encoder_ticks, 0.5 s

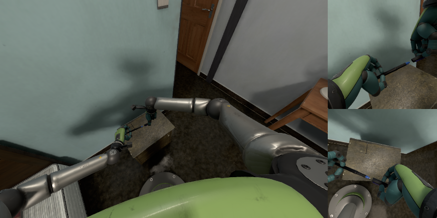R joints 56 19 -84 78 56 -71 67, 496 -12 265, -51 13 -85, 86 -3 -51, 2, tips 18 34 106, 18 57 107, 6 45 62, -10 43 56, -22 42 51. L joints 33 44 -89 97 -43 -45 139, 490 123 237, 40 -43 -81, -91 -17 -37, 0, tips 18 -37 106, 19 -57 108, 6 -45 62, -10 -43 56, -22 -42 51. Camera 121 -19 949, 57 -15 -81, -25 -97 0
2687,2265,1090,2936,2689,1242,2812,2,18,34,106,18,57,107,6,45,62,-10,43,56,-22,42,51,2423,2551,1037,3154,1556,1533,3624,0,18,-37,106,19,-57,108,6,-45,62,-10,-43,56,-22,-42,51

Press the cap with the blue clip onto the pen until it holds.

2681,2254,1091,2929,2682,1247,2822,0,18,41,102,19,52,105,6,45,62,-10,43,56,-21,41,51,2423,2551,1037,3154,1556,1533,3624,0,19,-44,102,20,-50,104,6,-45,63,-10,-43,55,-22,-42,51
